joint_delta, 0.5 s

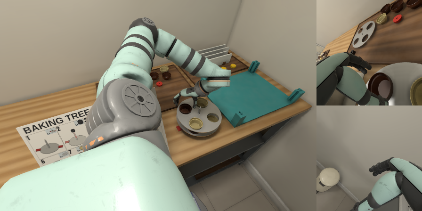R joints 5 90 26 92 -121 99 153, 402 -541 383, 0 0 -100, 100 0 0, 81, tips 13 -10 103, 18 89 104, 3 90 105. L joints 58 83 -80 109 -140 124 -45, 311 441 103, -1 -2 -100, 74 -67 1, 65, tips 13 0 105, 18 -78 106, 3 -78 105. Torso joints 362. Base. Head 67 48. Camera 36 72 610, 23 61 -75, 92 -39 -3

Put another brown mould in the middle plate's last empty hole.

R502500498499500499500500 L470595476443483363341502t500501500i500499500m500498500
